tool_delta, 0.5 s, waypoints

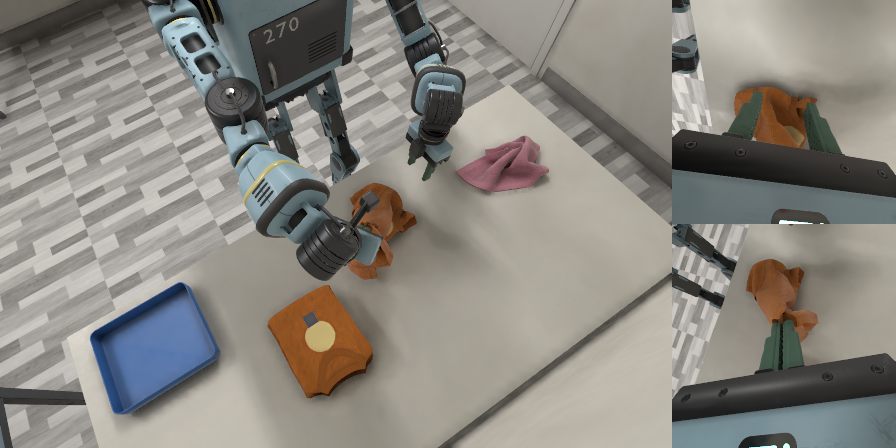R 3 715 320, 26 82 50, 89 0 -46, 2. L 157 870 566, -12 99 -9, 54 -1 -84, 50. Base. Camera 999, -6 90 43, 100 7 0

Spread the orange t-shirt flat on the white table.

R501500501500500500499 L489489518504503541500 B500500500
